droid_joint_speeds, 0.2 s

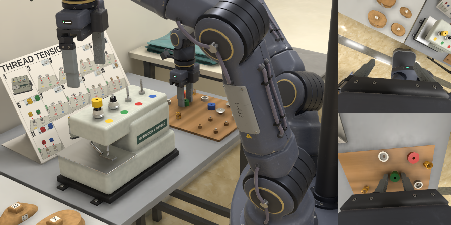R joints 29 39 -15 78 -7 52 -17, 444 -534 24, 0 0 -100, -34 -94 0, 37. L joints -16 14 4 62 -21 110 14, 424 221 430, 0 0 -100, 0 -100 0, 110. Torso joints 401. Base. Camera -12 1118 808, 27 -86 -43, -96 -28 -3

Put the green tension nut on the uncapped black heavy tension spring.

[0.00, 0.00, 0.00, 0.00, 0.00, 0.00, 0.00, 0.83, 0.00, 0.00, 0.00, 0.00, 0.00, 0.00, 0.00, 0.00, 0.000, 0.000, 0.000, 0.00]
